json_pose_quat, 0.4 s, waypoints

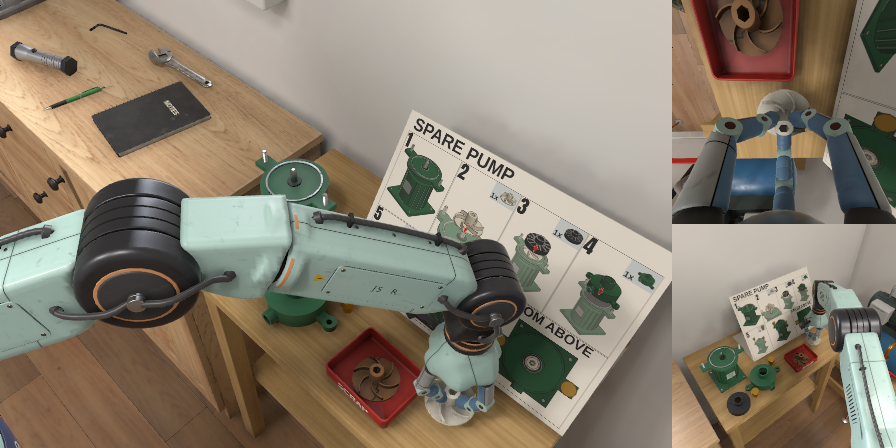R 600 -272 844, 0 0 -100, 95 -31 0, 13, tips 0 -14 146, 12 7 145, -13 8 145. Camera 274 -510 1625, 34 56 -75, 84 -54 -2
{"arm": {"position": [0.600, -0.272, 0.844], "rotation": [0.001, -0.811, -0.585, 0.001], "gripper": 0.013, "thumb": [0.000, -0.014, 0.146], "index": [0.012, 0.007, 0.145], "middle": [-0.013, 0.008, 0.145]}}

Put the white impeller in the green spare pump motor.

{"arm": {"position": [0.599, -0.131, 0.916], "rotation": [0.002, -0.691, -0.723, 0.002], "gripper": 0.000, "thumb": [0.000, 0.006, 0.134], "index": [-0.012, -0.007, 0.127], "middle": [0.011, -0.007, 0.128]}}
